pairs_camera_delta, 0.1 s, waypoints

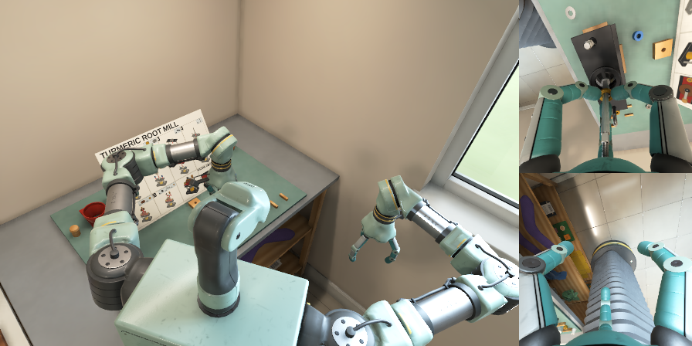R 323 228 1016, -6 74 66, -1 67 -75, 102, tips 0 -59 147, 51 30 147, -51 30 146. L -124 90 1132, -6 74 66, -86 -37 34, 16, tips 0 17 132, 14 -7 132, -13 -7 132. Base. Camera 986, 6 -74 -67

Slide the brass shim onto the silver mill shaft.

R: position x=+0 y=+0 z=+0 rotation rx=+0.2 ry=-0.5 rz=-0.3 grip=-1 thumb thumb_x=+0 thumb_y=+0 thumb_z=+0 index index_x=+0 index_y=+0 index_z=+0 middle middle_x=+0 middle_y=+0 middle_z=+0 | L: position x=-1 y=+7 z=+6 rotation rx=+0.2 ry=-0.2 rz=+0.2 grip=-15 thumb thumb_x=+0 thumb_y=-3 thumb_z=-2 index index_x=-4 index_y=+2 index_z=-2 middle middle_x=+4 middle_y=+2 middle_z=-2 | base forward=+0 left=+0 turn_left=-0.1
